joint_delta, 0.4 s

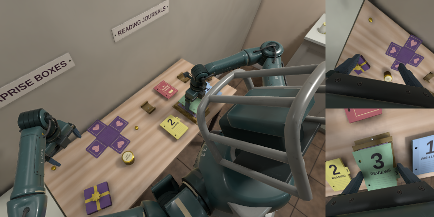R joints 106 49 -109 119 -84 80 -122, 391 -186 68, 0 -1 -100, 16 -99 1, 94. L joints 131 63 -125 89 -73 93 -129, 462 410 185, 1 0 -100, 50 -87 0, 110. Torso joints 298. Base. Camera 33 274 822, 46 -34 -82, -60 -80 -1

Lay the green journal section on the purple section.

R478499490500474482505499
